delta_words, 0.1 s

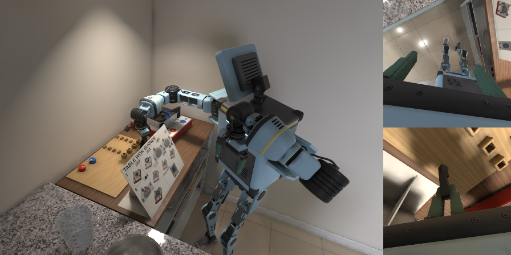R -205 827 1073, 14 99 10, -56 0 83, 12. L 195 538 624, 0 100 0, -55 0 83, 110. Base. Camera 1825, 5 54 84, 99 -10 0

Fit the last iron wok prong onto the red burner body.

R right 17 up 23 away 50 tipaway 3 ccw 16 tipright 3 close 12 L right 1 away 1 B500500500
